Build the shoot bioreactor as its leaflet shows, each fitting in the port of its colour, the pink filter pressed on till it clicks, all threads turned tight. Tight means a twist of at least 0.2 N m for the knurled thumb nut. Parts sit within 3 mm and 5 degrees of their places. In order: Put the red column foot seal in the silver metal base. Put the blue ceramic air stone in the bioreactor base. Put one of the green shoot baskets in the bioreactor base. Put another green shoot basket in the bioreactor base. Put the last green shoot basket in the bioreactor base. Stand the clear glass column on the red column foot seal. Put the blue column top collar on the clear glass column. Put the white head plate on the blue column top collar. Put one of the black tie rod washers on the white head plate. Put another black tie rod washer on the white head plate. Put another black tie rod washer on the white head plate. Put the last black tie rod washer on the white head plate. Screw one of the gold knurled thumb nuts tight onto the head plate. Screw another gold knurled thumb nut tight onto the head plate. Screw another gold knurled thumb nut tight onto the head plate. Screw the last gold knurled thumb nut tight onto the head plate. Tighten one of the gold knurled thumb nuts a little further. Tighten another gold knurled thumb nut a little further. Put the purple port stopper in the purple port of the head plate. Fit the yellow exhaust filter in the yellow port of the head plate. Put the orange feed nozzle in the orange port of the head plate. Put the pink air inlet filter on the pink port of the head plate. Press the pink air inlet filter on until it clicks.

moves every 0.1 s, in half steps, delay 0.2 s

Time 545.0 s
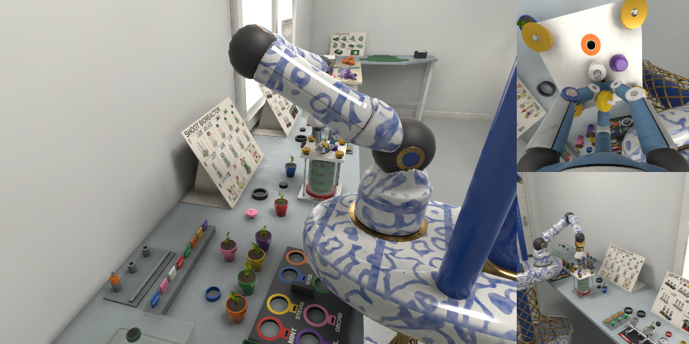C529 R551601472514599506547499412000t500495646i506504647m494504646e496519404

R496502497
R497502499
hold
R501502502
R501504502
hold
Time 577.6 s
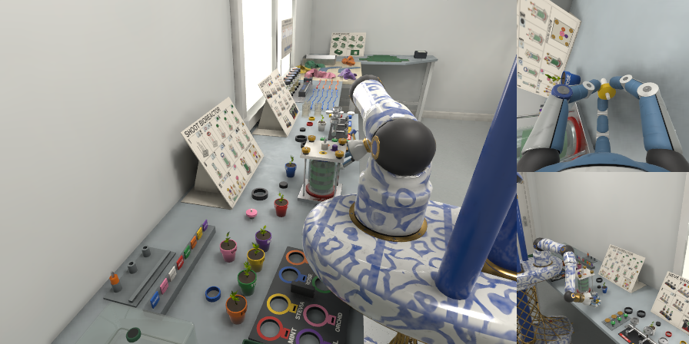C529 R571638527419553525551585485022t500487646i518510646m480511646e575554469

R495414496511488467500e431414483
R493416495515482460500e428416476
R493424492517480459500e429424470
R492428493516478457500
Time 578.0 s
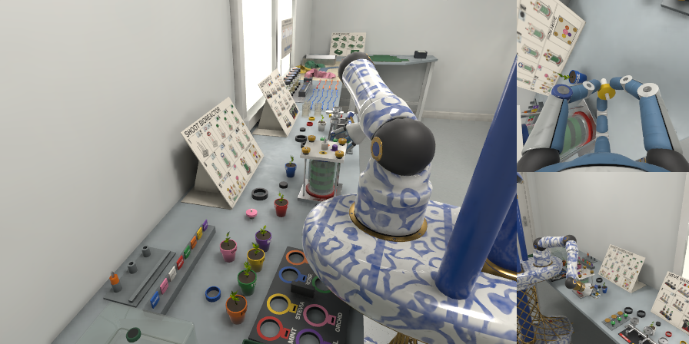C529 R570621527431568525569572495022t500487646i517510646m479510646e562536466

R492428493514476458500
R493428492512474459500i493496497m510496496
R494430494511474458500
R493430495509472459500e439462458
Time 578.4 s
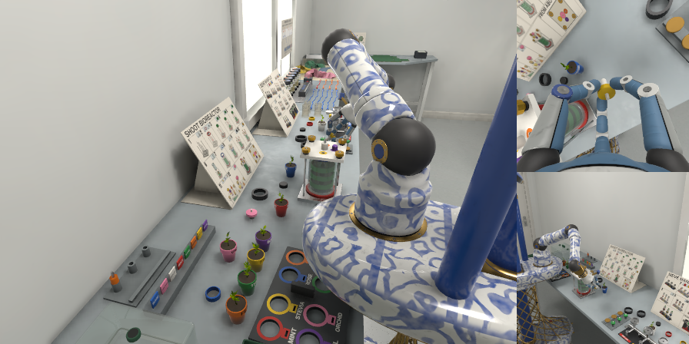C529 R569607525449583523586549514022t500487646i517510646m479510646e549522458

R492430493509472459500e441470459
R490432490507470458500
R489434483505468459500
R486438474501468461500
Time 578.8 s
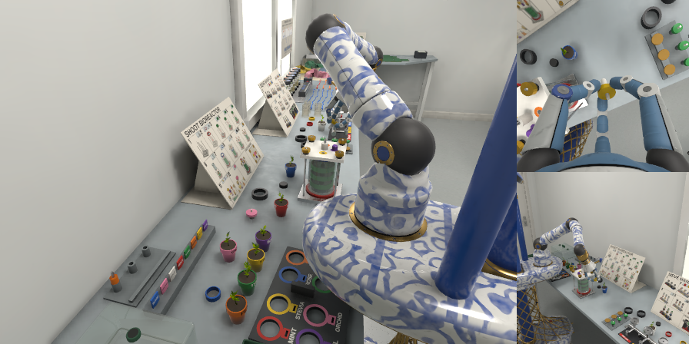C529 R569593523471594521592521535022t500487646i518510646m479511646e537515449

R481444460502466462500
R473454442502462465500e439472429
R468464424499462469500
R464480413497464474500
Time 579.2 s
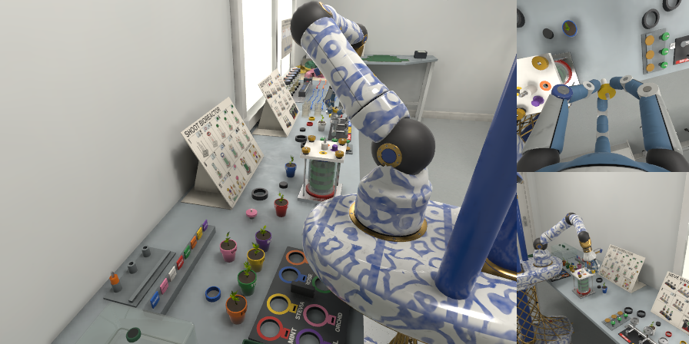C529 R566582517490598518584499554022t500487646i518510646m479511646e529510441

R463494406497468481500
R462502405496470484500m509494496e458476407
R462504405496472484500e460484406
R462504405494472485500e467488402
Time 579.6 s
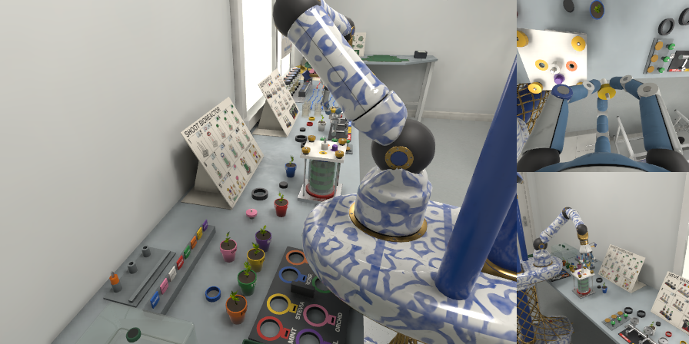C529 R559579496503599517565485575022t500487646i518510646m479511646e516502417

R462504405495472487500e473492401
R467512413496474488500e478498409
R472522427494478489500
R481536453493486492500
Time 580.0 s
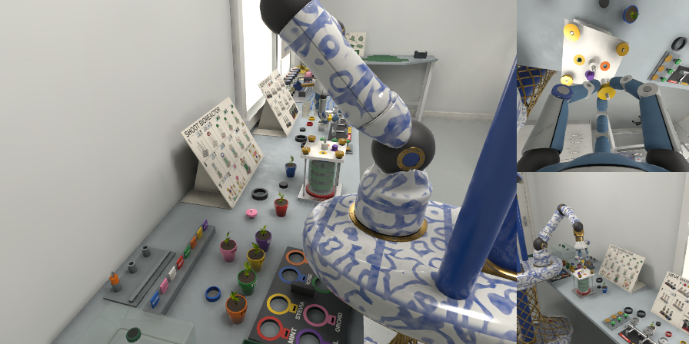C529 R551580477509598516547481586022t500487646i518510646m479511646e511499396

R489546476495492496500
R495550491
R499546498
R502528499
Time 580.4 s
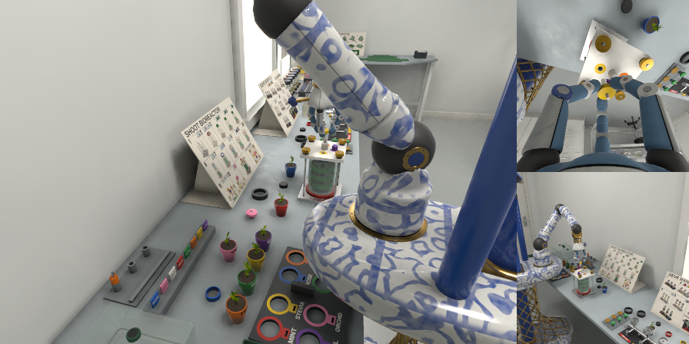C529 R549587471512598515540482590022t500487646i518510646m479511646e509501391

R500510500
hold
hold
R501506502505500504500
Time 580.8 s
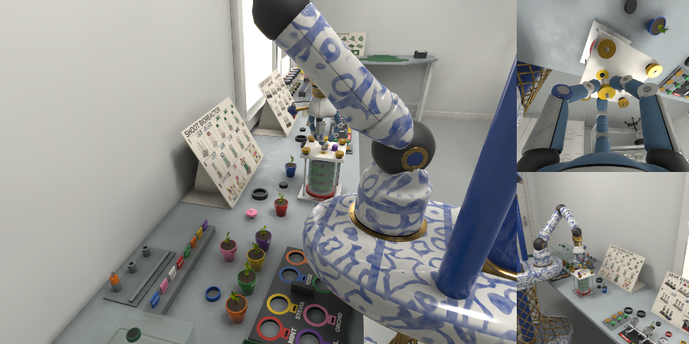C529 R549592470512598514540482590022t500487646i518510646m479511646e508501393

R503512501507500505500
R504514498
R500512500
R500510500501500502500
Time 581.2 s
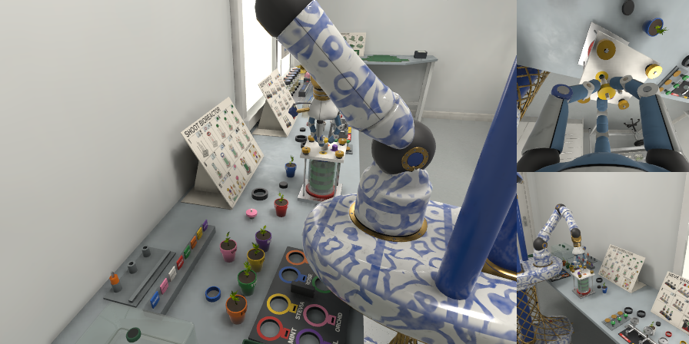C529 R549594470509598517540480589022t500487646i518510646m479511646e510500393

R500508500
hold
hold
hold
